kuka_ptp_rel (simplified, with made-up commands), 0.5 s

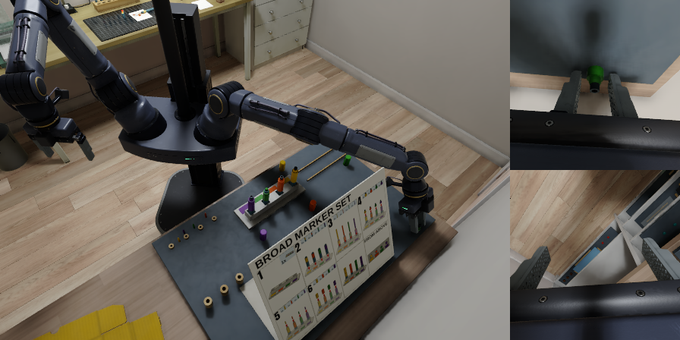R joints -29 8 -16 100 -18 78 18, 390 -199 1078, 0 0 -100, 0 100 0, 110. L joints 52 62 -56 27 60 57 -37, 405 854 876, 35 35 -87, -70 71 0, 32. Torso joints 494. Base. Camera 905 366 1726, -62 -4 -78, -9 100 2

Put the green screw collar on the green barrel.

L: PTP_REL {A1 0.29, A2 0.36, A3 0.14, A4 -0.43, A5 0.01, A6 -0.06, A7 0.14}
L: GRIP(28.6)
